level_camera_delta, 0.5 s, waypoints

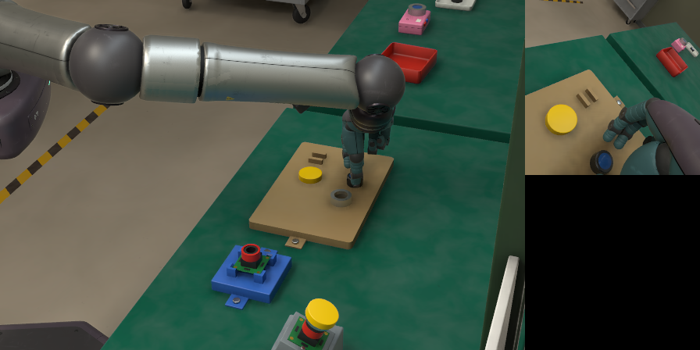R 124 738 1159, 0 100 0, 2 0 100, 37, tips 15 21 124, 24 73 125, 6 73 125, -10 40 66, -22 39 59. Camera 1577, -2 54 84, 100 3 0

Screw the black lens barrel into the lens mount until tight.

R500510499500500500499t500499500i500500500m500500500r500500500l500500499
